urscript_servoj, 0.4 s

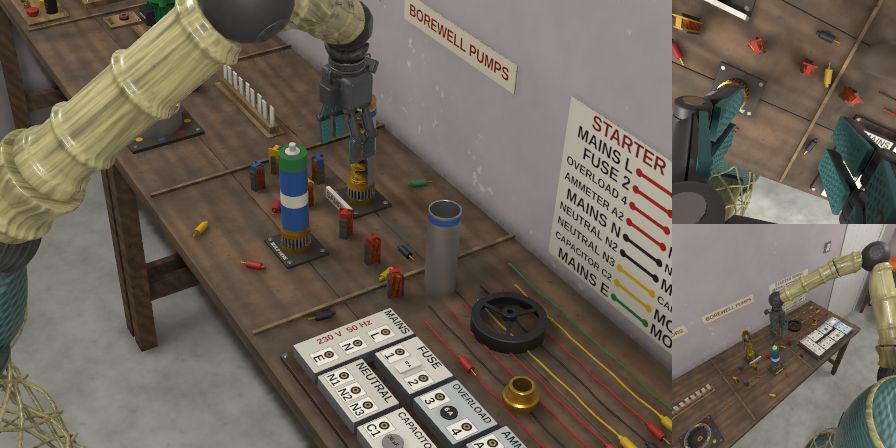R joints 146 33 22 106 -48 -58 39, 719 -292 270, 0 0 -100, -12 -99 0, 74. Torso joints 639. Base. Camera -387 -1409 1248, 56 58 -59, 72 -70 -1
servoj([2.5411, 0.5815, 0.3906, 1.8474, -0.8386, -1.0137, 0.6874])
rq_move(86)
set_torso([0.639])
set_base([0.000, 0.000, 0.0000])

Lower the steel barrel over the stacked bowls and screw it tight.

servoj([2.5018, 0.6502, 0.4207, 1.7977, -0.8964, -1.0705, 0.3744])
set_torso([0.638])
set_base([0.000, 0.000, -0.0001])
